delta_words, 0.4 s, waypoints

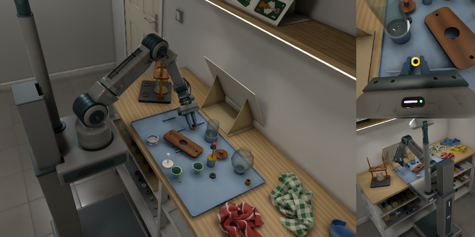R 146 986 1167, 35 74 -57, -86 0 -52, 22. Base. Camera 1024, 4 63 78, 100 -7 0

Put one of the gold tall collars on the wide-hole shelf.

R left 25 up 131 away 37 ccw 1 close 5 B500500500
